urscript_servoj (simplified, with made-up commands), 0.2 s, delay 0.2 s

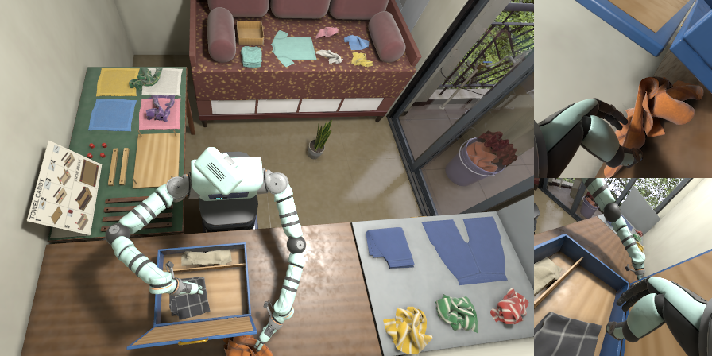R joints 91 73 -59 99 138 -78 -7, 538 -170 232, 0 0 -100, 27 96 0, 29, tips 12 19 104, 18 60 106, 3 60 105. L joints 78 32 -59 43 117 -25 -37, 771 100 41, 34 -28 -90, -70 56 -44, 42, tips 13 -12 104, 18 -67 105, 3 -67 105. Torso joints 161. Base. Camera 704 -2 1580, -44 13 -89, 11 99 9
right: servoj([1.5878, 1.2749, -1.0359, 1.7208, 2.4028, -1.3673, -0.1265])
right: rq_move(164)
right: set_thumb([0.012, 0.019, 0.104])
right: set_index([0.018, 0.060, 0.106])
right: set_middle([0.003, 0.060, 0.105])
left: servoj([1.3532, 0.5659, -1.0269, 0.7487, 2.0365, -0.4425, -0.6412])
left: rq_move(121)
left: set_thumb([0.013, -0.012, 0.104])
left: set_index([0.018, -0.067, 0.105])
left: set_middle([0.003, -0.067, 0.105])
set_torso([0.161])
set_base([0.000, 0.000, 0.0000])

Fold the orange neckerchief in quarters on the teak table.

right: rq_move(165)
left: servoj([1.3456, 0.4844, -0.9463, 0.6228, 2.0731, -0.4734, -0.7684])
left: rq_move(120)
set_base([0.000, 0.000, -0.0002])
